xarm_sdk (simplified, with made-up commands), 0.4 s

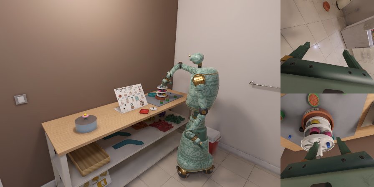R 472 -236 1078, 42 -27 -87, 53 85 0, 60. L -77 325 589, -75 26 -60, -18 80 57, 110. Base. Camera 128 1799 1621, 30 -90 -30, -95 -32 0
right.set_servo_cartesian([472.3, -235.8, 1077.5, -179.8, 30.0, 148.3])
right.set_gripper_position(464)
left.set_servo_cartesian([-77.2, 325.4, 588.6, 136.5, -33.9, -139.6])
left.set_gripper_position(850)
base.move(0.0, 0.0, 0.0)

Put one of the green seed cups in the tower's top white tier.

right.set_servo_cartesian([428.7, -208.6, 991.8, -179.5, 24.1, 144.4])
left.set_servo_cartesian([-77.0, 325.5, 588.6, 136.5, -34.0, -139.6])
